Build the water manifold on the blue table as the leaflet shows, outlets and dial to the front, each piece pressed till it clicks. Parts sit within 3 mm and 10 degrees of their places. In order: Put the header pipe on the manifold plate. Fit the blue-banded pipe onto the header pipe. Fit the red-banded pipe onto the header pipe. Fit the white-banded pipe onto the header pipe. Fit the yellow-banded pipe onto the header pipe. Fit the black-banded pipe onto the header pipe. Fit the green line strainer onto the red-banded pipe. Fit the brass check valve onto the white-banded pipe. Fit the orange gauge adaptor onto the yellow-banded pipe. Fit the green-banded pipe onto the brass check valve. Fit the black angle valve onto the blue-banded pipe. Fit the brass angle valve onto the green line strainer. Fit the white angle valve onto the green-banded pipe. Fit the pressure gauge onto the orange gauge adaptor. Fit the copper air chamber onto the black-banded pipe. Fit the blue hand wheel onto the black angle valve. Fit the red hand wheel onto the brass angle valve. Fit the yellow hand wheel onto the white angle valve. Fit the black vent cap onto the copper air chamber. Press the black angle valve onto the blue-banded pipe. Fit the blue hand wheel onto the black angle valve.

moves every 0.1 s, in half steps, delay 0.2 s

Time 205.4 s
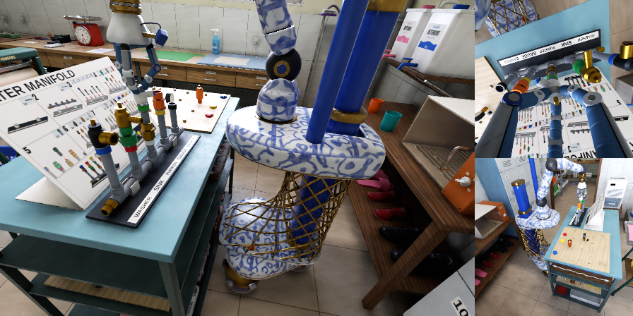C535 R442542383496600497417495445016t500486645i516508648m489511647e506459434

Rt499528482m538482465
R500500500502498501500t499528482
hold
R500500500500496500500
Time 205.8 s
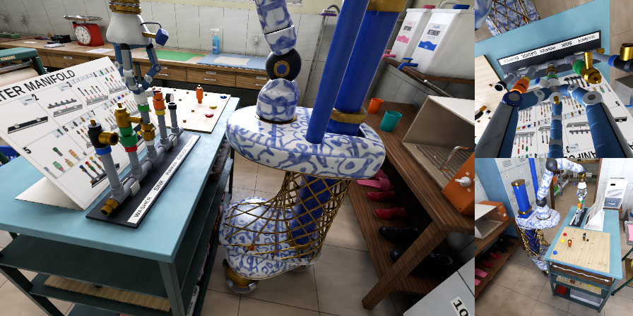C535 R442542383496600497417495445016t500486645i518507648m490512647e506459434

R499500502500486500500i459479464m533474466
R499500502500474500500
R500500500500468500500
R502500501500470500500
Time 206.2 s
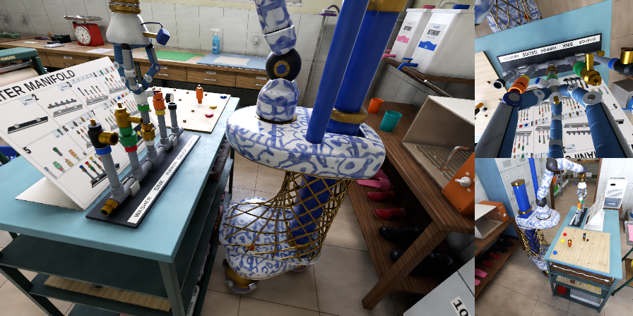C535 R442542383496600497421495438016t500485645i517507648m490511647e506459435

R501500503500482500500i462477466m536477465
hold
R500500500
Ri463476466m538478464
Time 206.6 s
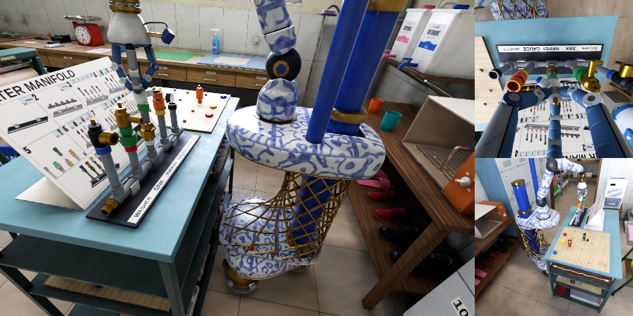C535 R442542383496600496433494426016t500486645i515509648m488510647e505459436

hold
R500500500501514498500
R500500500501528498500
R502500501502534501500
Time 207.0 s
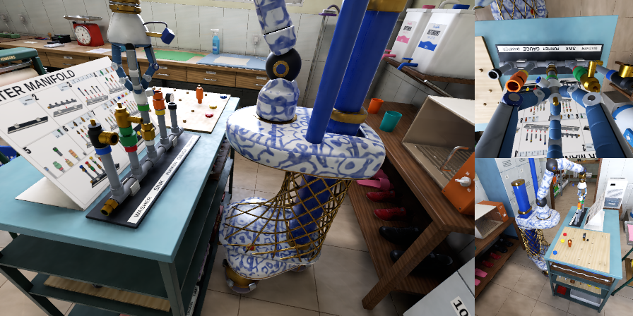C535 R442542383496600496432495427016t500486645i516508648m488510647e505459436

R502500501502536501500
R500500500500536500500i459480465m533474466
R500500500500536500500
R500500500500536500500
